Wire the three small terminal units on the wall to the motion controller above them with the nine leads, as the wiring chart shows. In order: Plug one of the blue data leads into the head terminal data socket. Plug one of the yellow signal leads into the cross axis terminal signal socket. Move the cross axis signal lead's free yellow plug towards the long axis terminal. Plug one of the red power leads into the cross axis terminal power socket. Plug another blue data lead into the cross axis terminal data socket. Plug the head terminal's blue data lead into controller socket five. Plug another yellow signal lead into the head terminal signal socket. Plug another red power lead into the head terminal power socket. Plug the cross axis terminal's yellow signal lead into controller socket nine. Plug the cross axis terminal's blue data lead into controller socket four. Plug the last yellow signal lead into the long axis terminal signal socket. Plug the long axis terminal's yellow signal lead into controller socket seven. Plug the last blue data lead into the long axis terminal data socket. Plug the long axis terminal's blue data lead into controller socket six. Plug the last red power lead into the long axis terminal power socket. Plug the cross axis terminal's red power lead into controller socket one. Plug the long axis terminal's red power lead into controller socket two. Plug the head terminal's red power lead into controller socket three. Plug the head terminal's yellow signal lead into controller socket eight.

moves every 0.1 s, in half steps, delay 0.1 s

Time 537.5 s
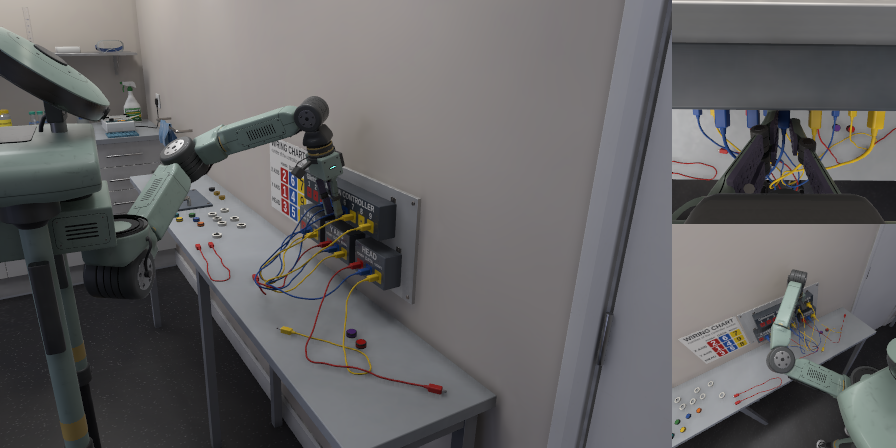C520 R497606569523597513550500413014e402580582

hold
hold
R502500501501500498500
R498500499500500500500
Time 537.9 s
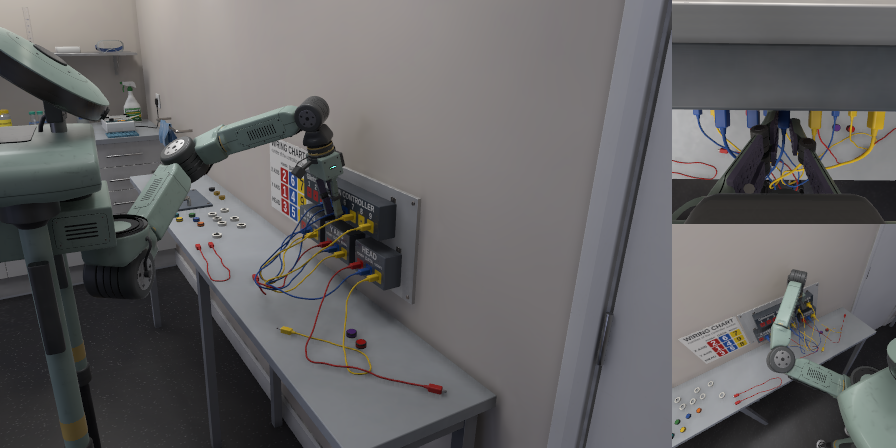C520 R497606569522597513550500413014e402580582

R497500498
hold
hold
R498500499499500502514
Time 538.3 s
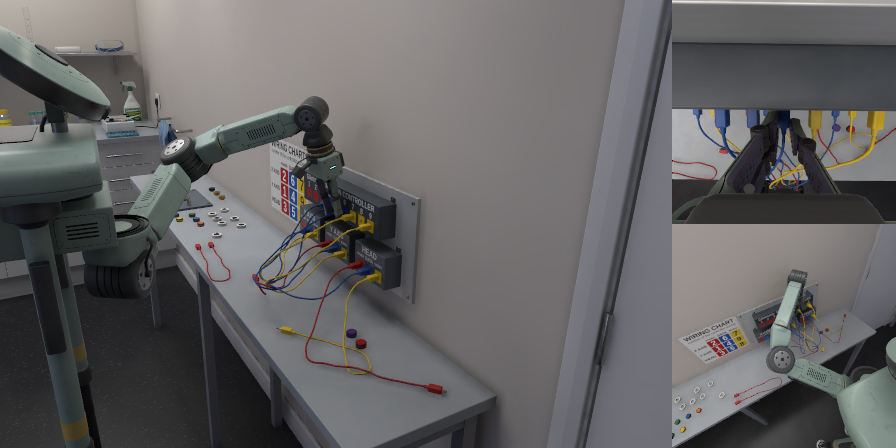C520 R497606569523597513550500413014e402580582

hold
hold
hold
hold
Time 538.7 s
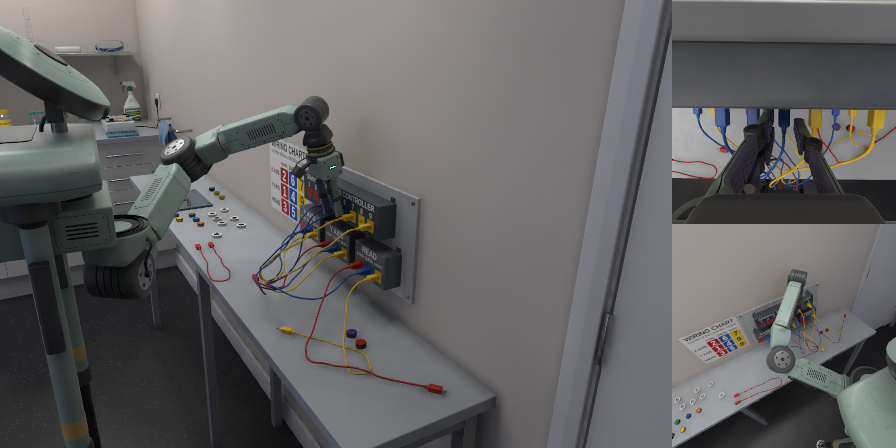C520 R497606569522597513550500413028e402580582

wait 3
R495482497
R485462494501502498500
R456444484506502490500
R425442483512498479500
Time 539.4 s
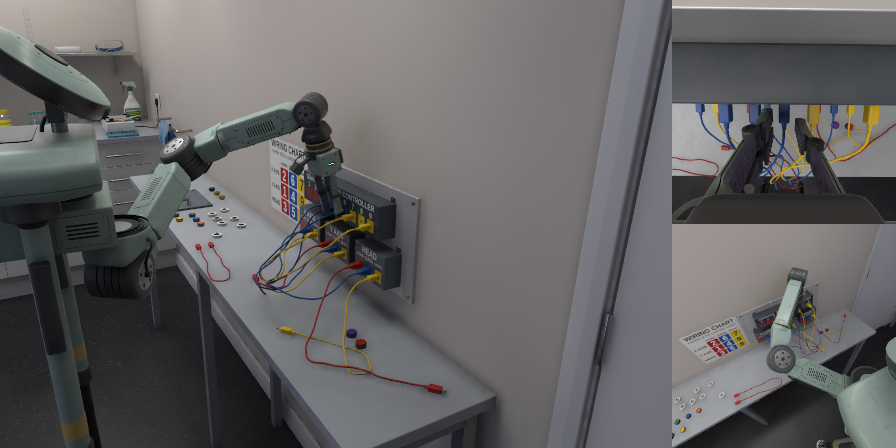C520 R496603568522597513549500413028e401579581

R395460503515490474500
R377482527517480473500
R372498548515472477500
R373504555512468482500
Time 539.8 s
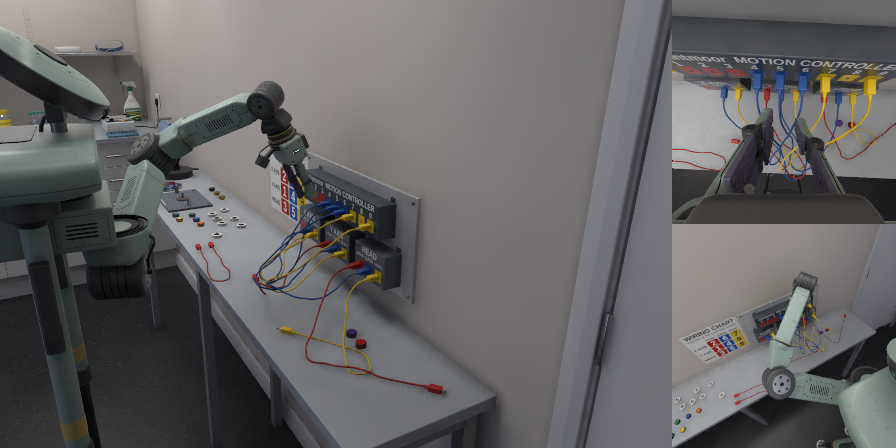C520 R476594569537590524555500416028e377579582

R381508562511466488500
R388514573508464493500
R397522582503462499500
R404530590498460503500
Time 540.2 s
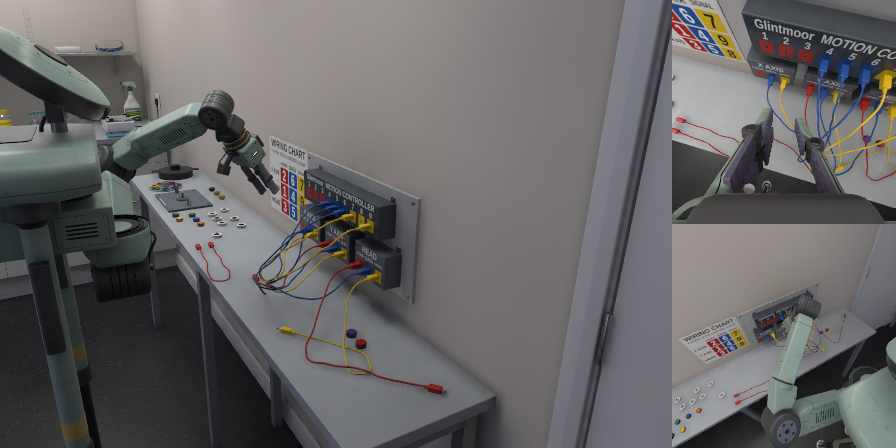C520 R451596581539582541573500432028e351587579

R413538598494460506500
R422542603490460506500
R426546608487460507500e463504477
R428546609486460508500e469480469
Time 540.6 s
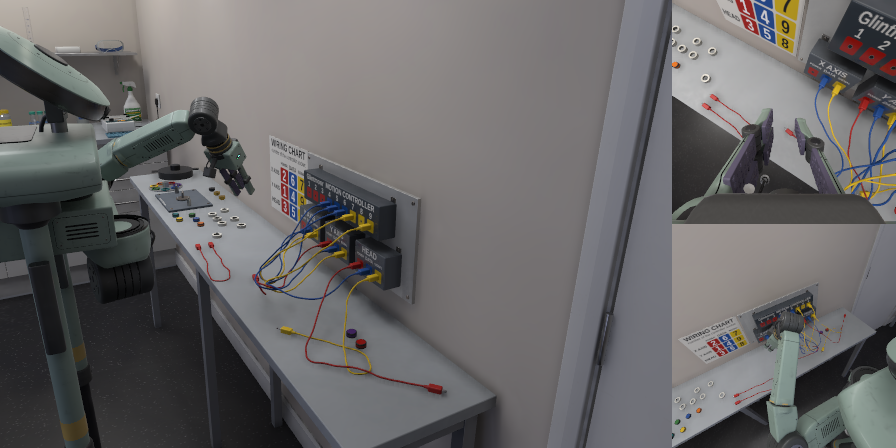C520 R433603601525585547589499454028e338593575

R429546607484460507500e482482479
R429544607484460505500e495500497
R429546607485460503500
R428550609485458503500
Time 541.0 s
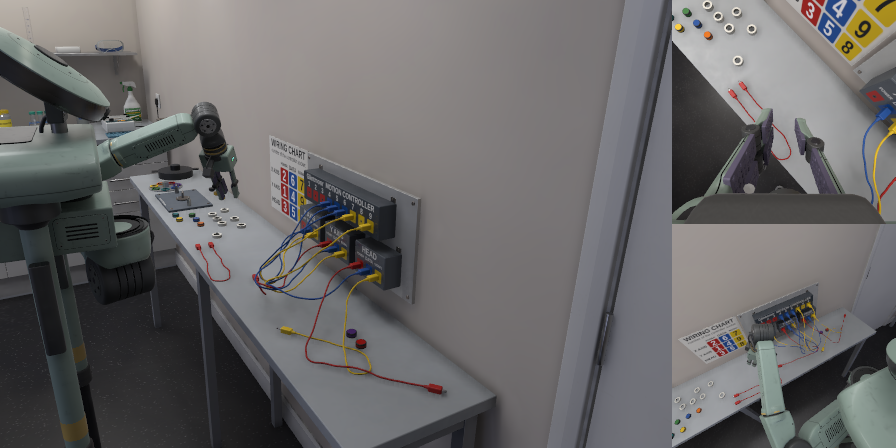C520 R419612623509591541598499481028e334592571

R432556602486458501500
R436562597486458501500
R447572583488460500500
R459574564491464500500
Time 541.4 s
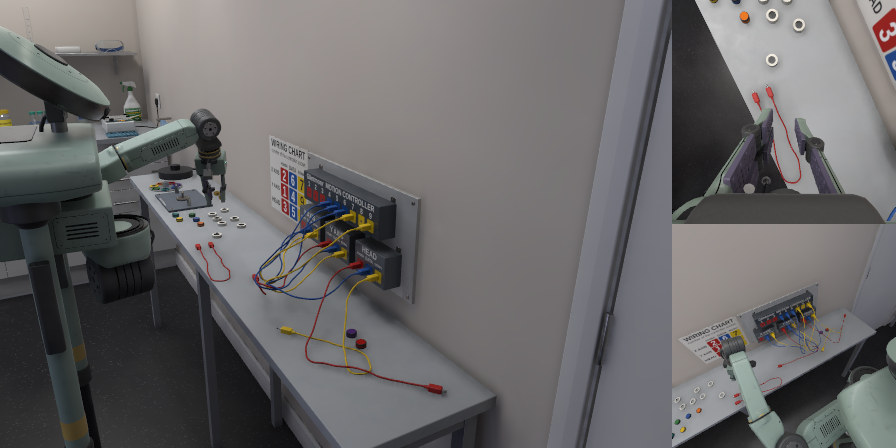C520 R404623644497595531599500510028e337595575

R474570543496470500500
R483562527498476499500
R491544516500484500500
R494528510500488500500
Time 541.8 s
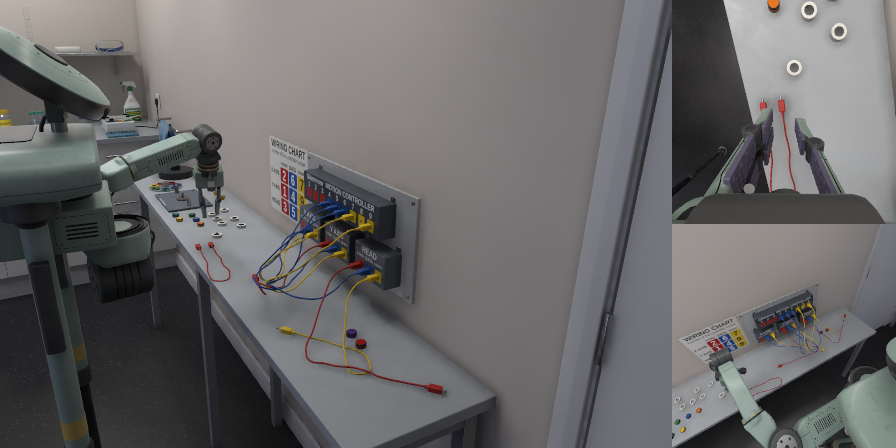C520 R398638654492597524595500532028e340601578

R497514505
R499506502
hold
hold
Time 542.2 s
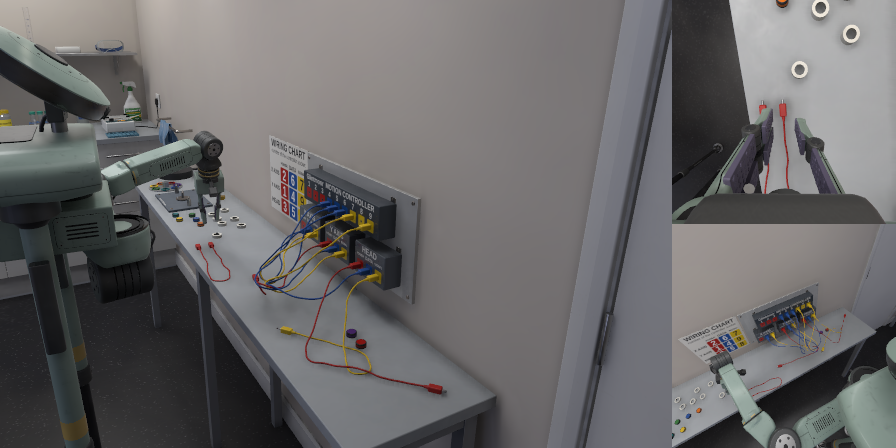C520 R397641655490597524593500537028e340602579

hold
R500514500500496500500
R500530500500492500500
R498552499500492500500
R499568497500492500500
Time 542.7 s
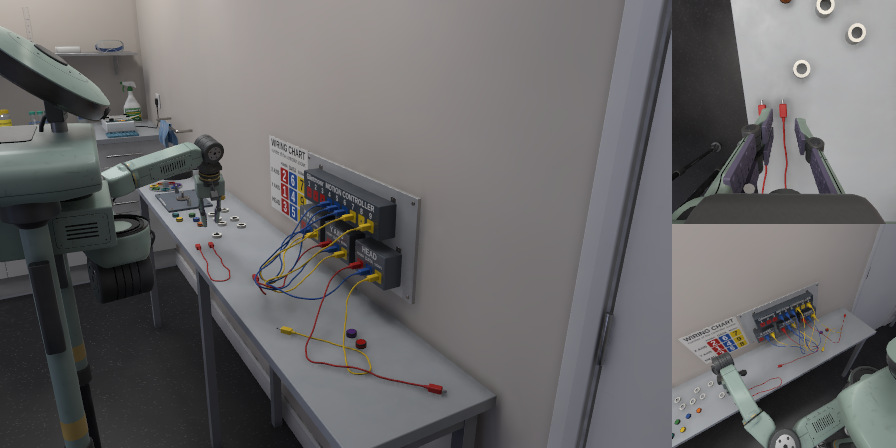C520 R397645655490597524592500540028e340603579

R500572500
R500566500e495542504
R500552500e495534502
R501542498
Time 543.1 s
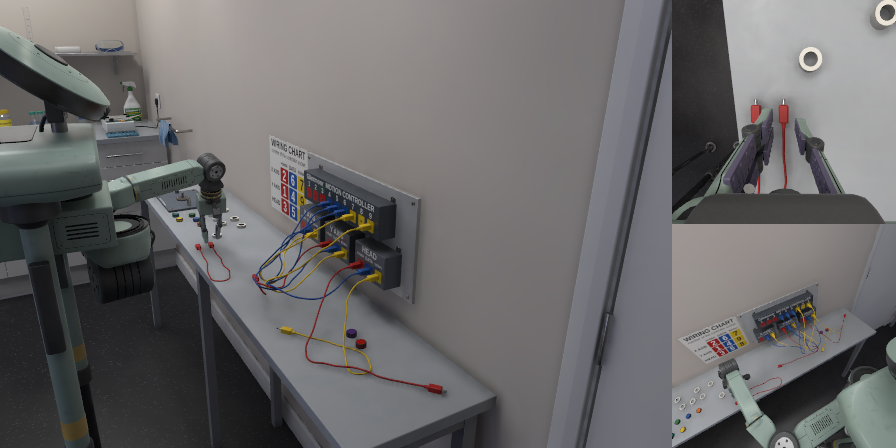C520 R397660655489597523591500543028e338610579

R500528500
R501518498
R500508500
hold
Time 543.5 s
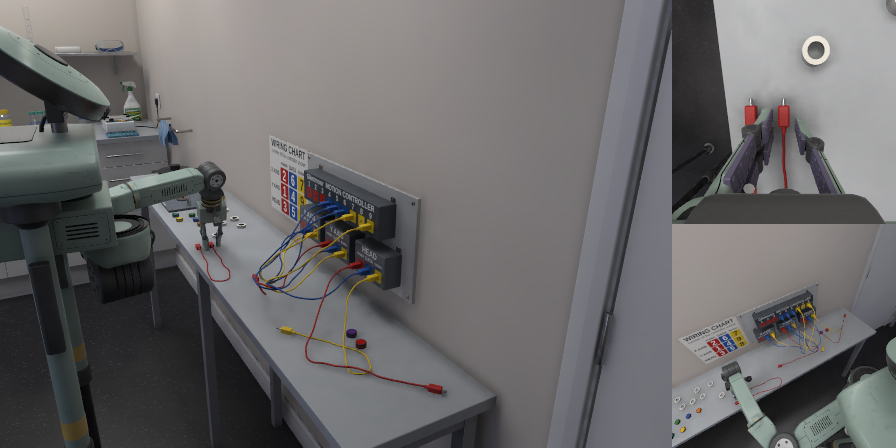C520 R397665655489597523591500542028e338614579

hold
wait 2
R500504500500500500472
hold
hold
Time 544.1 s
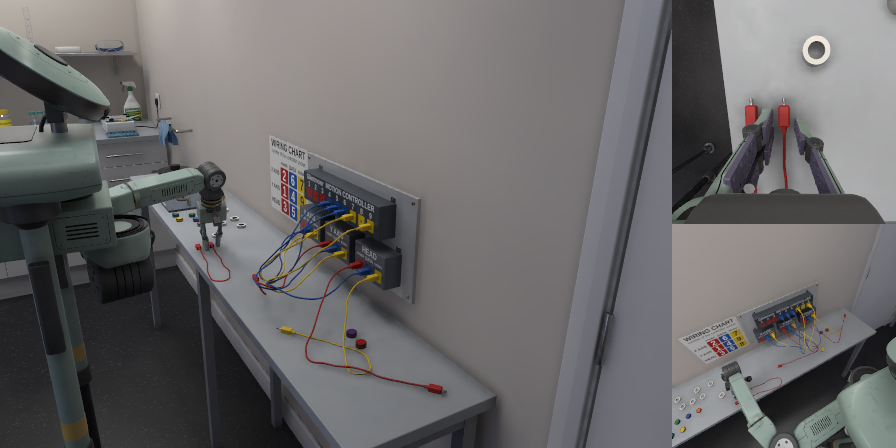C520 R397665655489597523590501543025e338614579

hold
hold
hold
hold
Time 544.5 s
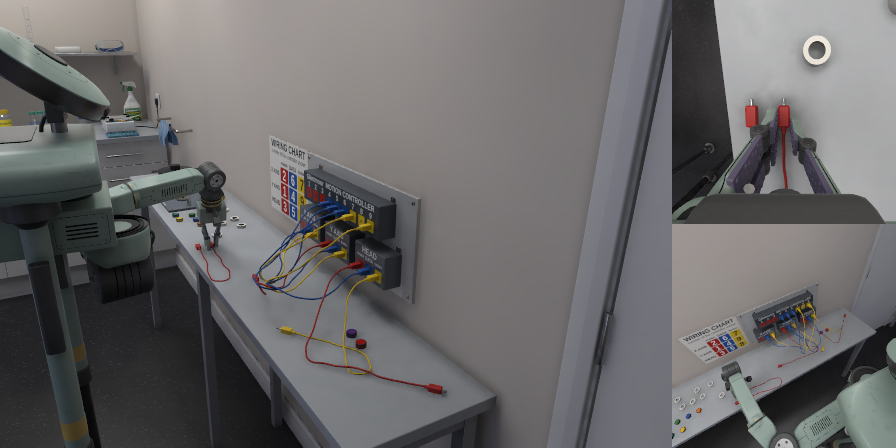C520 R397665655489597523591500543014e338614579

hold
hold
hold
R503484499
R503462499
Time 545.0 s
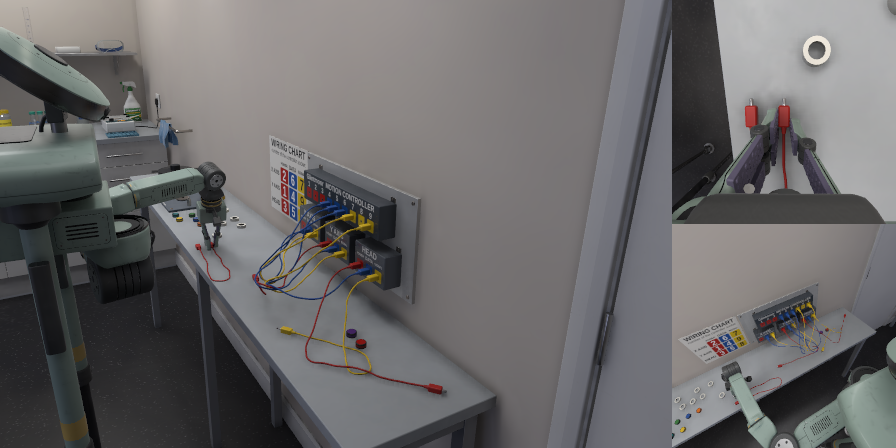C520 R397665655489597523590500543014e338614579

R508426498500510500500
R515400494500522500500
R528382486500540500500
R540382477498554499500
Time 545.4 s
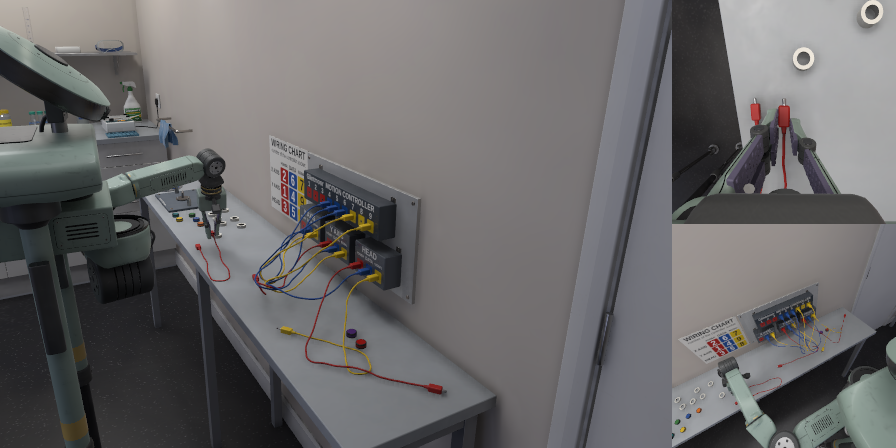C520 R399651654491597524593500536014e339607579

R553388459498566499500
R565402442500572500500
R572422425500572500500
R575438416500572500500
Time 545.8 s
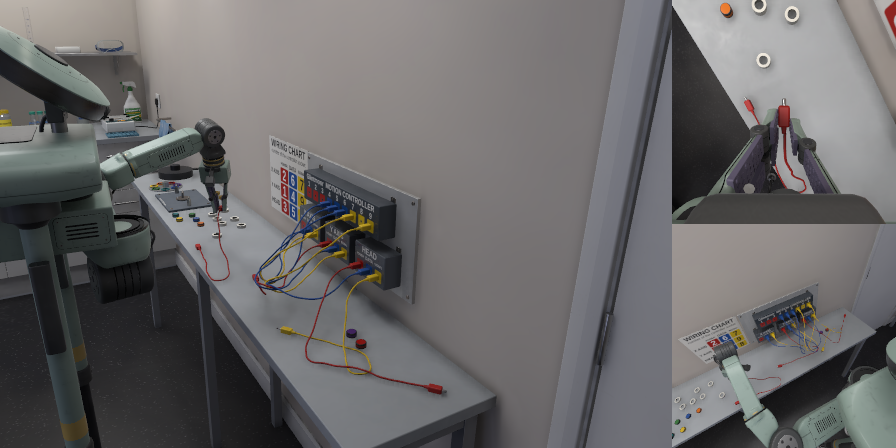C520 R409629646502597526600500492014e340598577

R577460408498572499500e509504508
R582480399498572499500
R581510396498568499500
R580530403497562501500
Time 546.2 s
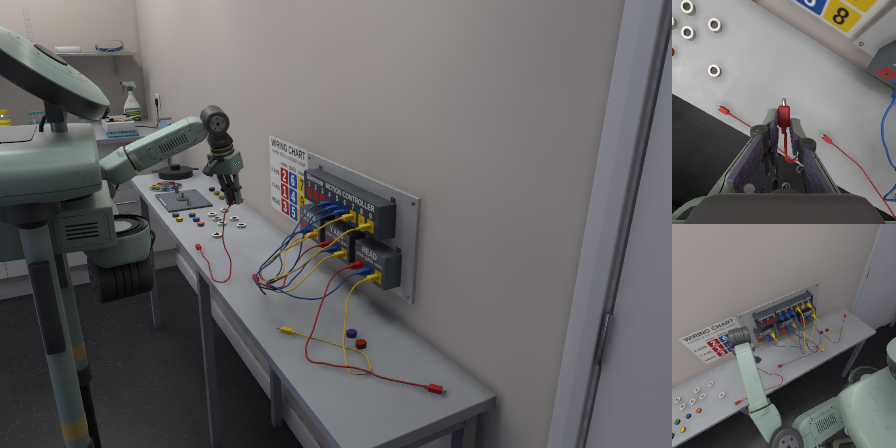C520 R425619627515596522583500444014e342597578

R586550424497554501500
R594560452498544499500
R593560486498530499500
R582546514499514497500
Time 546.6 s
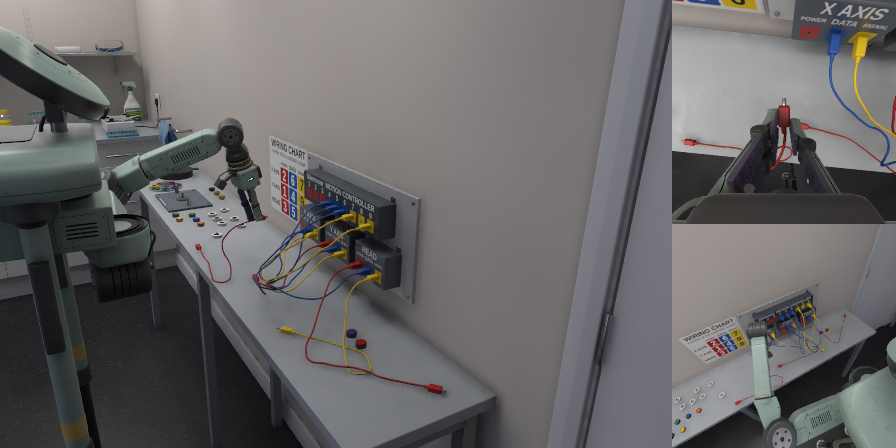C520 R443628611521597514555500416014e349603583

R569532527
R557518530501500498500
R541508525
R527502517
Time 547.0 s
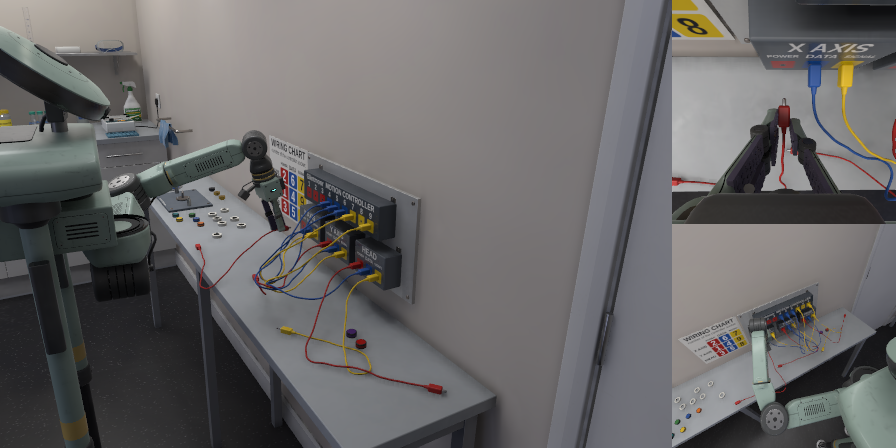C520 R458635615523597512549499413014e361606588

hold
R503500502
hold
hold
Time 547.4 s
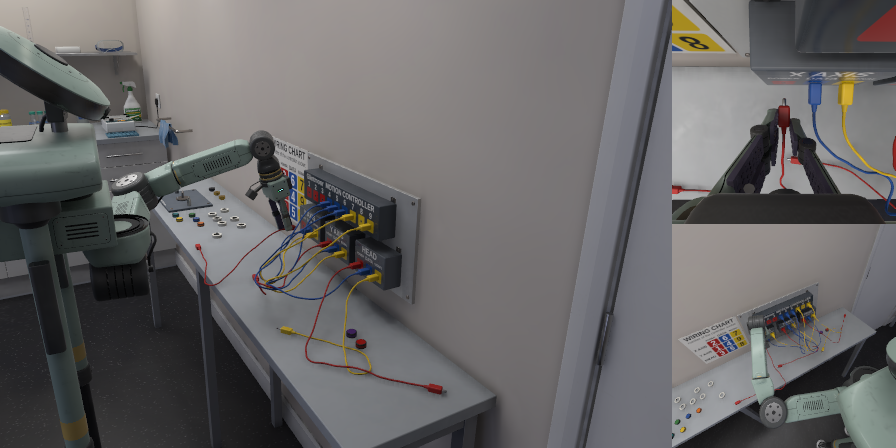C520 R461635617523597512549500413014e364605589

hold
R509502508
R518502512502500501500
R521502512
R516502509
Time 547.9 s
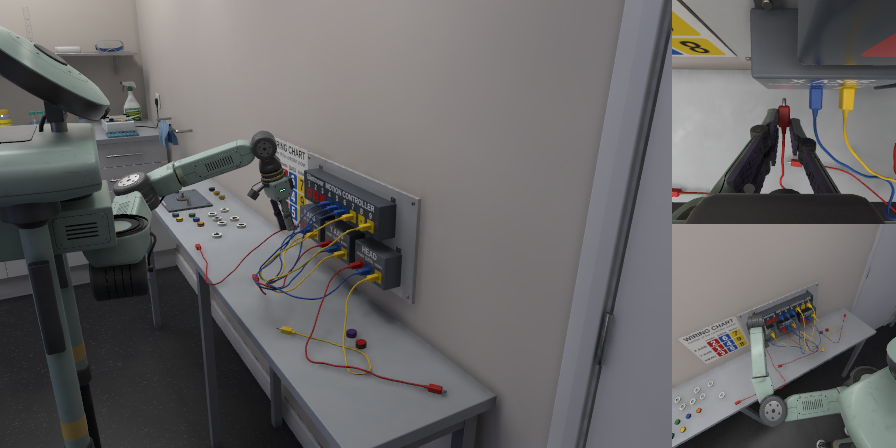C520 R463635619523597513549500413014e366605590

R512500507500500500500
R509500508
R509500505
R507500504
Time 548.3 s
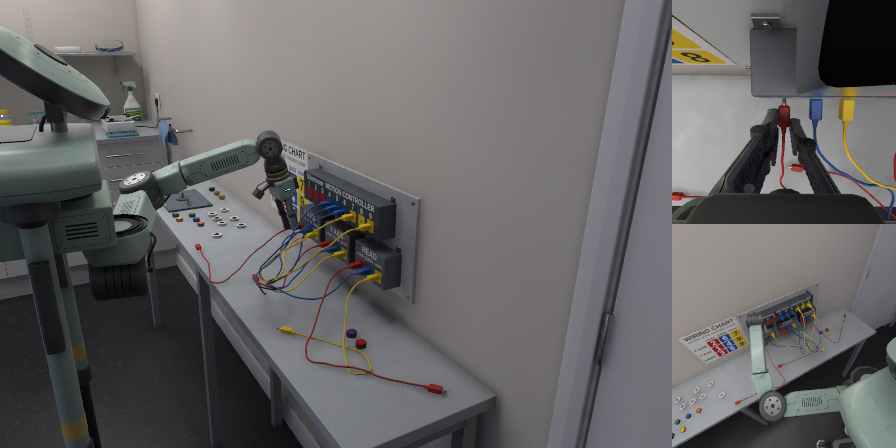C520 R465635620522597513549500413014e369605590

hold
hold
hold
R510502506502500497500
R517502510503500495500
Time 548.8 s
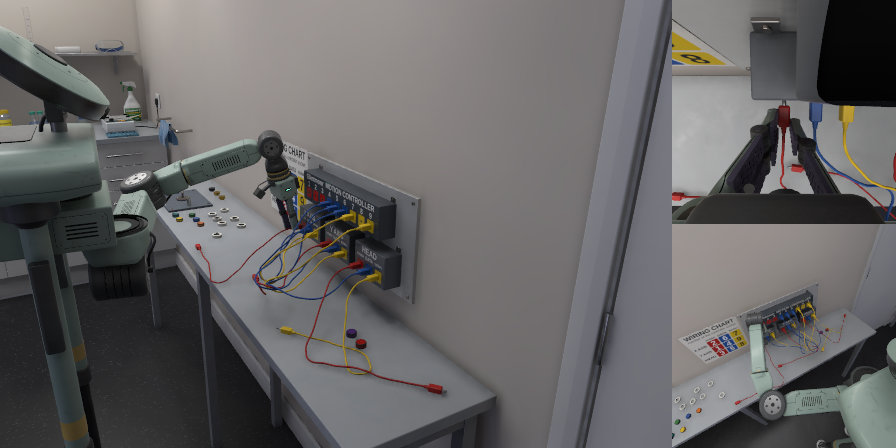C520 R466635620522597512549500413014e370604590

R517502510
R516502509
R510502506
hold
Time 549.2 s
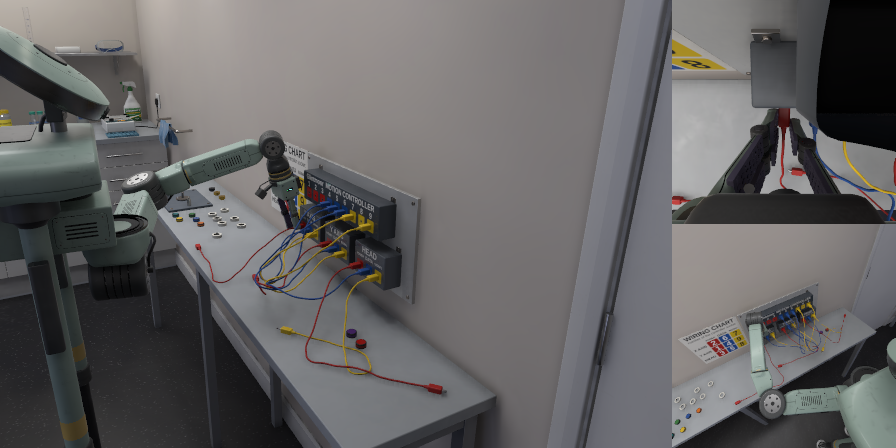C520 R467635621522597513549500413014e371605591

hold
R503502502501500498500
R498500499500500500500
hold
R498500499
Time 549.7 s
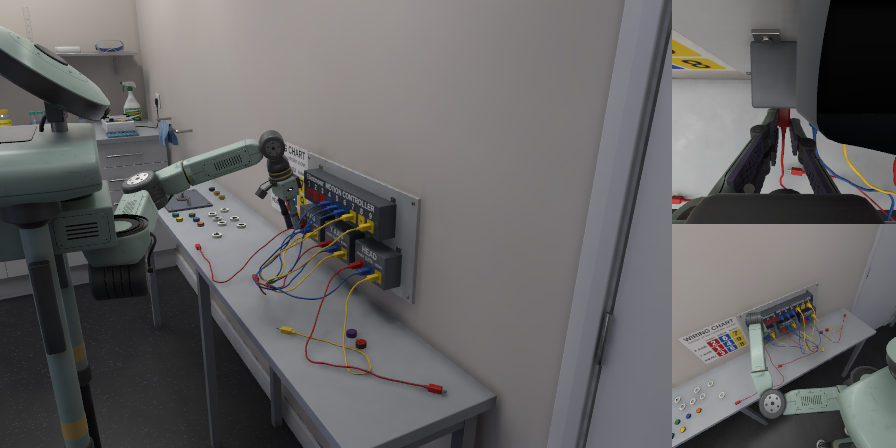C520 R467635621522597513549500413014e371604591

hold
hold
R498500499500500500514
hold
hold
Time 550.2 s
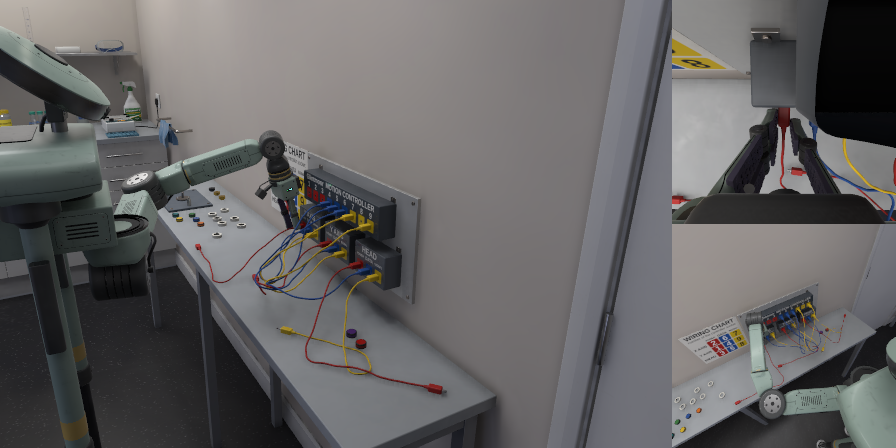C520 R467635621522597513549500413018e371605590

hold
hold
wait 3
R495482497
R486464492
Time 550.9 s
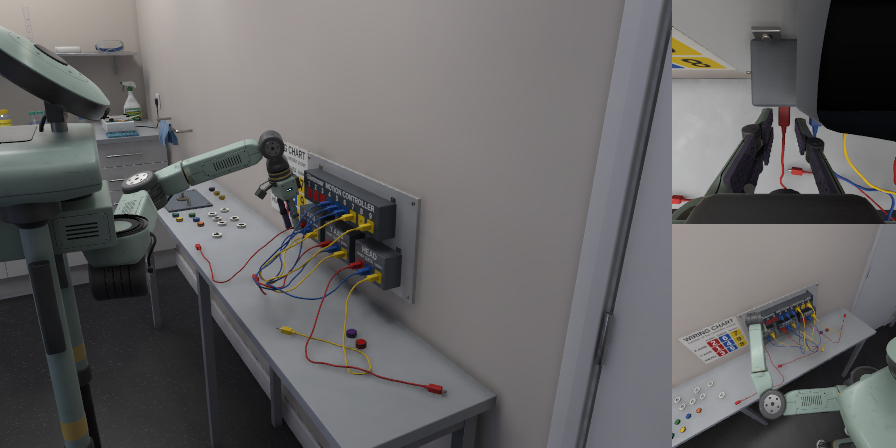C520 R467635621522597513549500413028e370605590

R462442478502498497500
R437436460503490495500
R416450441502466497500
R407474425500442500500
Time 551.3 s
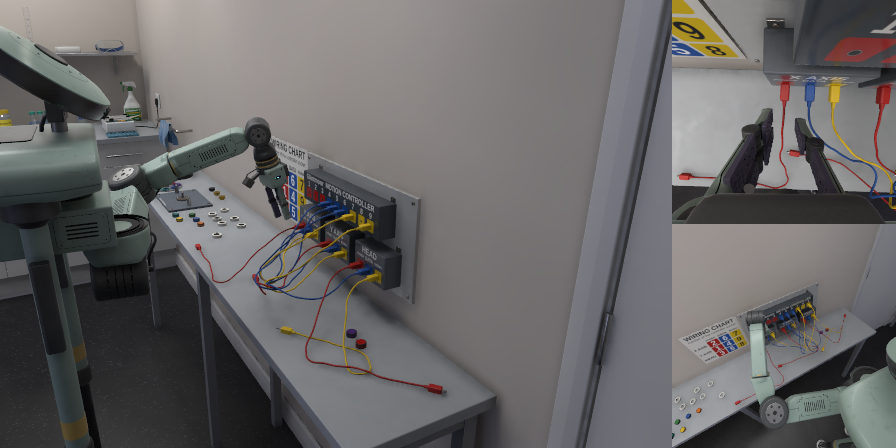C520 R457624615524596516554500416028e363600588

R416494425497428501500
R431502434496420503500
R454506447495418504500
R477508460495418502500
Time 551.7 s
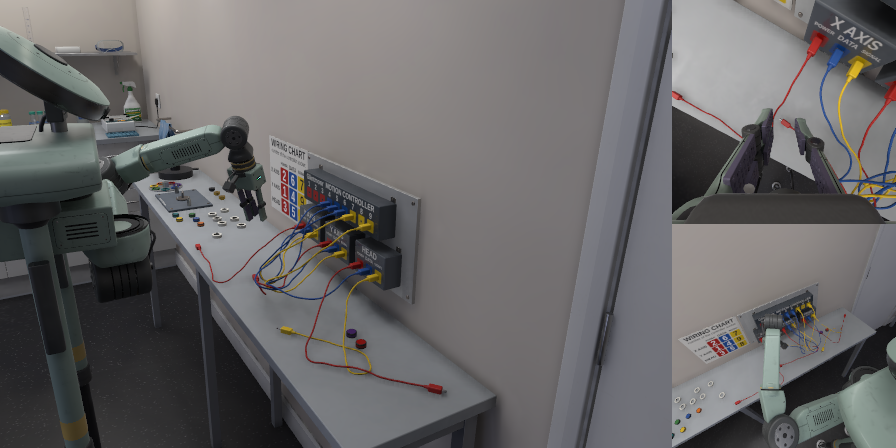C520 R442622601513596525589500454028e349593581

R494514474497420501500
R505522480497422501500e537472503
R510540483497432501500e540502518
R511558485498442499500e535512520
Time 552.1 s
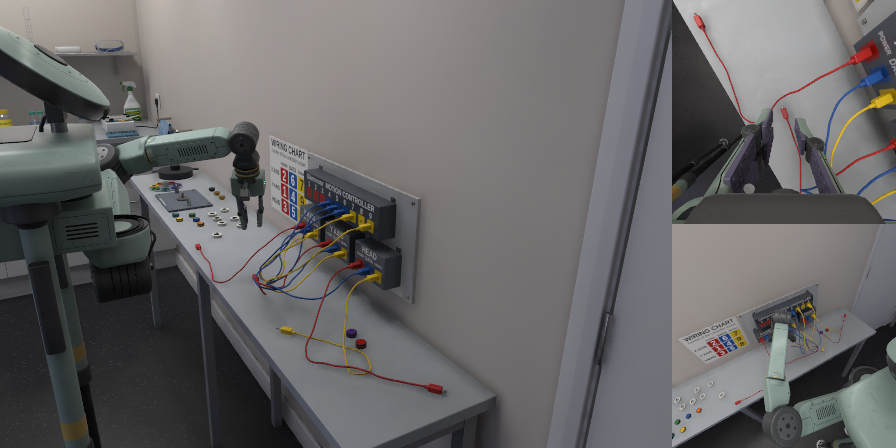C520 R441625595498596527600500507028e352585578

R509566489500460500500e523512515
R506560490500474500500
R502546492500484500500
R502530497500490500500
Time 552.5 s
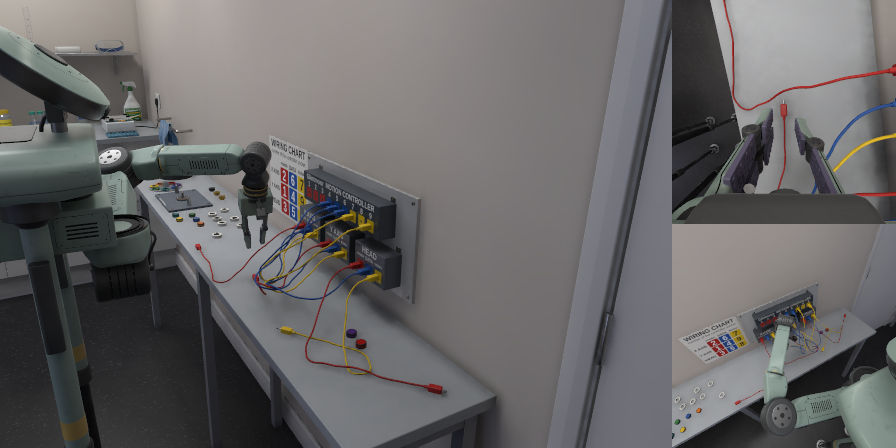C520 R442638593491596525594500534028e358587582

R501516498
hold
hold
hold
hold
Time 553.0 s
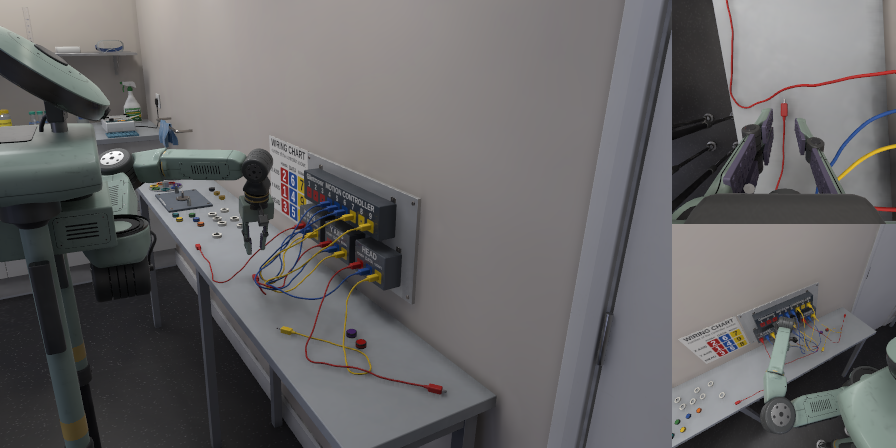C520 R442641593490596525593500537028e358588582

R500512500
R500530500
R500552500498500499500
R500568500
R500572500
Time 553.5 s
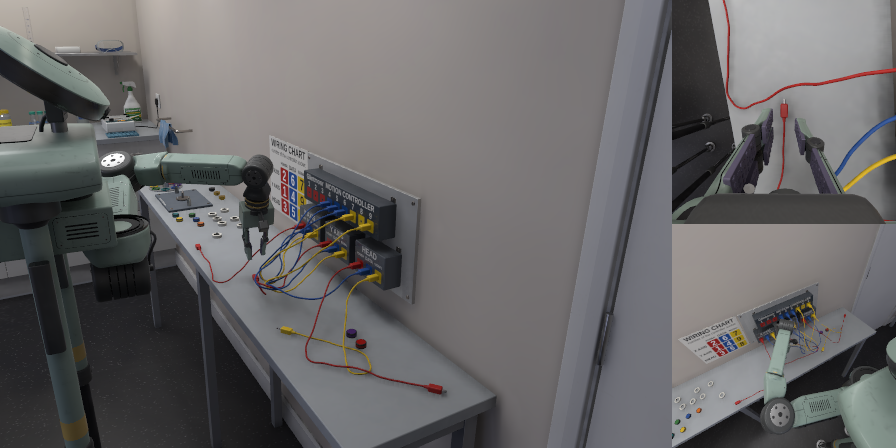C520 R442647593490597524593500537028e358591583

R500566500
R500554500
R500542500
R500528500
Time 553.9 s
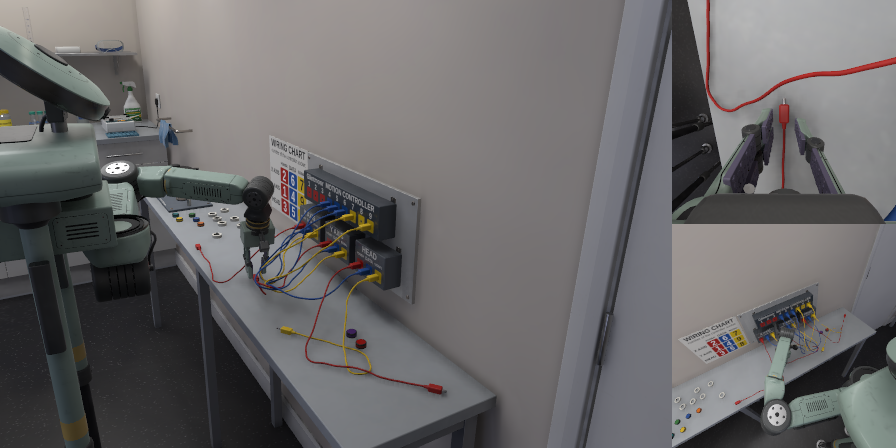C520 R442661593490597524593500537028e358597586

R500518500
R500508500
hold
hold
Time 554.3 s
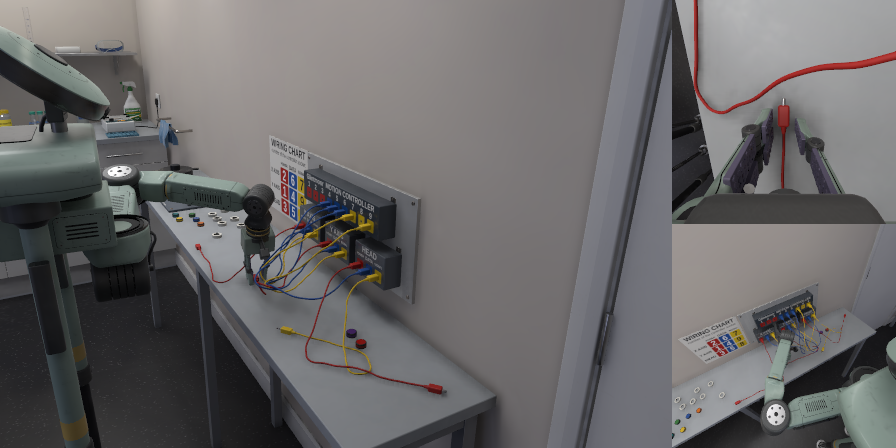C520 R442665593491597524593500537028e358599586

hold
hold
R501502498500500500472
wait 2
R500502500
hold
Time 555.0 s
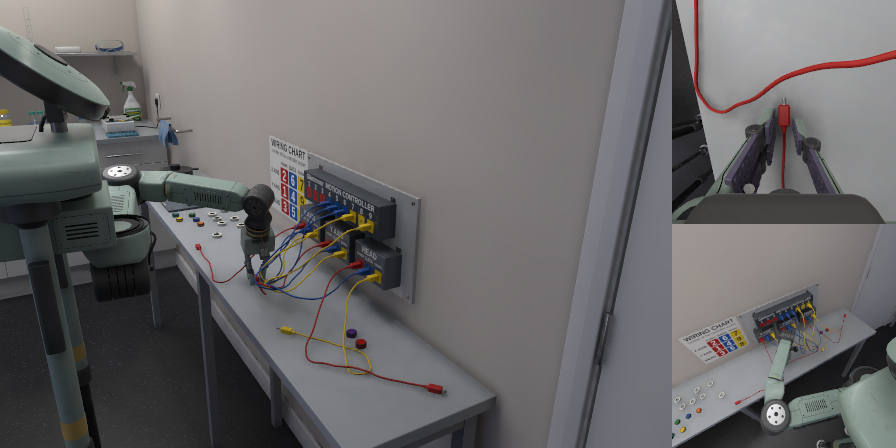C520 R442665593490597524593500537018e358599586

hold
hold
hold
hold
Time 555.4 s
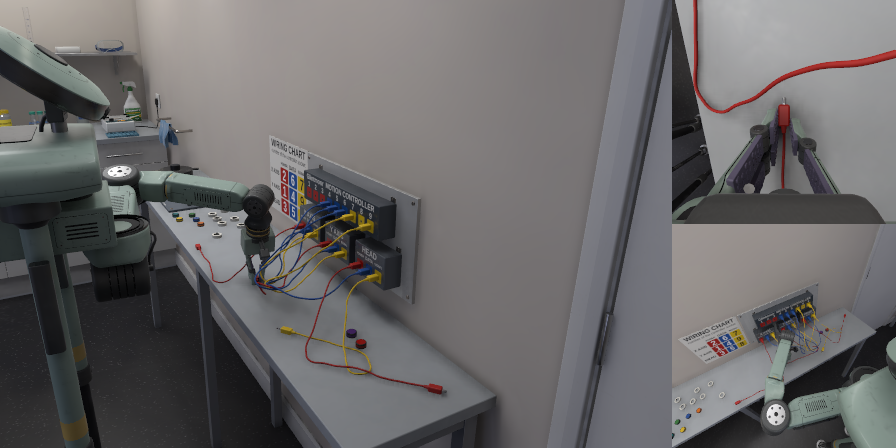C520 R442665593491597524593500537014e358599586

hold
R500484500
R500462500500502500500
R498430499500510500500
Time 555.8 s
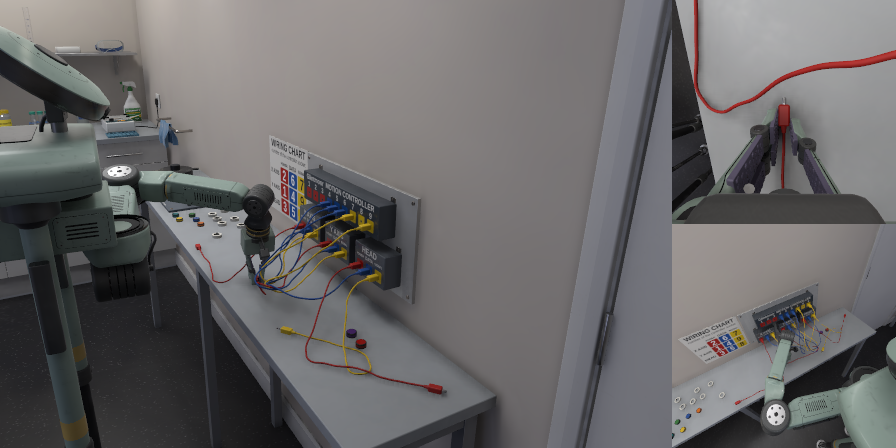C520 R442664593491597524593500537014e358598586

R497402496500522500500
R497380494500540500500
R495372493500556500500
R496378495500568500500
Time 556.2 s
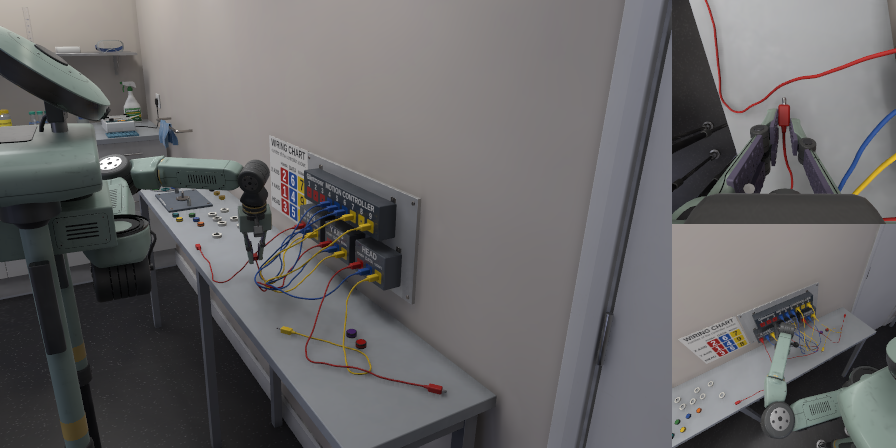C520 R442645592495597525598499521014e355591582

R498384499502574501500
R504394505502578501500
R510404510502578501500
R515416518503576499500e506498501
